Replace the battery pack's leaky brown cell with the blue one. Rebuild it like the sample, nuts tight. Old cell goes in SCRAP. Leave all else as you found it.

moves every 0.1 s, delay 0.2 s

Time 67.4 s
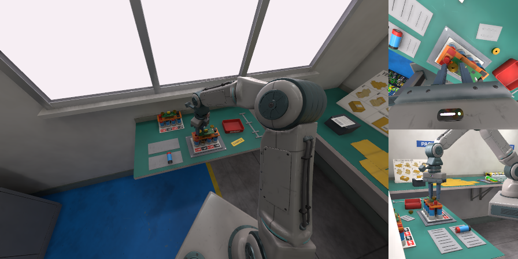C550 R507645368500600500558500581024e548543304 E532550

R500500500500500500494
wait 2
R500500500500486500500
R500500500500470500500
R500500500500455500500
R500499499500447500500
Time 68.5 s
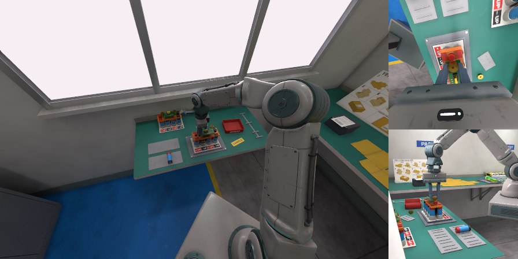C550 R507645368501600500464500593024e556546307 E532550

R500499499501442501500
R500499499501442501500
R501499498500442500500e518512508
R501499498500442500500
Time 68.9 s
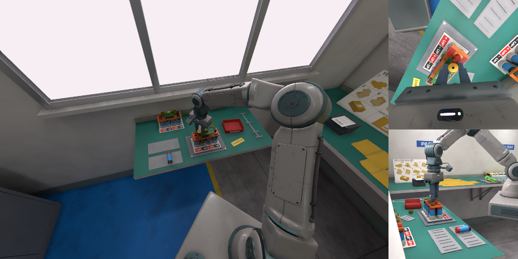C550 R507644369500600500407500537024e563550310 E532550

R501499498500443500500e518514509
R501499498500443500500
R501499498500442500500
R502499498500442500500e516517508
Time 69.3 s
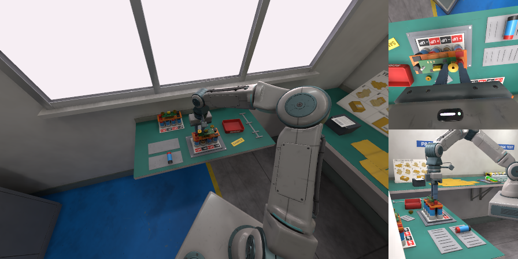C550 R507645369500600500410500457024e569556314 E532550

R502499498500442500500
R502499499500442500500
R502499499500442500500e513518508
R502498499501443500500
